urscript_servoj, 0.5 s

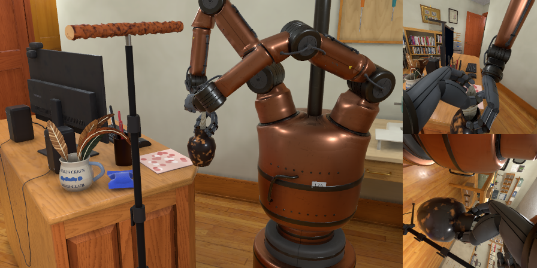R joints 102 12 17 143 -130 -53 -51, 182 -355 192, 68 -14 -72, 16 99 -4, 43, tips 13 12 105, 18 67 106, 3 67 105, -10 64 103. L joints -48 73 2 73 -118 -68 120, 192 -355 287, -85 0 -52, 7 99 -12, 28, tips 13 -19 104, 18 -60 105, 3 -59 105, -10 -60 103. Torso joints 174. Camera 1413 154 598, -88 -37 -30, -38 92 -1
servoj([1.7781, 0.2051, 0.2906, 2.5001, -2.2680, -0.9166, -0.8881]) # right
rq_move(118) # right
set_thumb([0.013, 0.012, 0.105]) # right
set_index([0.018, 0.067, 0.106]) # right
set_middle([0.003, 0.067, 0.105]) # right
set_ring([-0.010, 0.064, 0.103]) # right
servoj([-0.8408, 1.2660, 0.0390, 1.2655, -2.0640, -1.1871, 2.0978]) # left
rq_move(165) # left
set_thumb([0.013, -0.019, 0.104]) # left
set_index([0.018, -0.060, 0.105]) # left
set_middle([0.003, -0.059, 0.105]) # left
set_ring([-0.010, -0.060, 0.103]) # left
set_torso([0.174])

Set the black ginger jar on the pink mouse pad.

servoj([1.7782, 0.2027, 0.2907, 2.5009, -2.2678, -0.9182, -0.8876]) # right
rq_move(165) # right
set_thumb([0.015, 0.050, 0.092]) # right
set_index([0.017, 0.044, 0.100]) # right
set_middle([0.004, 0.055, 0.102]) # right
set_ring([-0.010, 0.058, 0.102]) # right
servoj([-0.8336, 1.2745, 0.0258, 1.2077, -2.0787, -1.2257, 2.1353]) # left
set_thumb([0.013, -0.019, 0.105]) # left
set_index([0.017, -0.060, 0.105]) # left
